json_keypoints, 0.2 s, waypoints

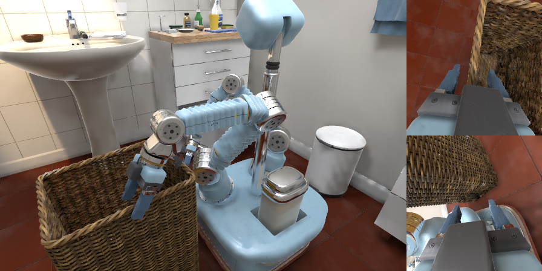R 270 211 292, -53 64 -55, 65 -10 -75, 66. L -112 527 565, -4 52 -85, 100 6 0, 65. Camera -563 576 1001, 75 -44 -49, -51 -86 -1
{"right": {"points": [334.4, 134.2, 358.3, 242.4, 215.6, 324.4, 298.4, 206.6, 259.7]}, "left": {"points": [-107.8, 464.2, 667.3, -69.4, 529.6, 564.9, -154.7, 524.1, 565.1]}}

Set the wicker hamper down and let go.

{"right": {"points": [334.4, 134.1, 358.5, 242.4, 215.6, 324.6, 298.4, 206.6, 260.0]}, "left": {"points": [-106.0, 431.4, 704.1, -67.5, 496.5, 601.6, -152.8, 491.0, 601.6]}}
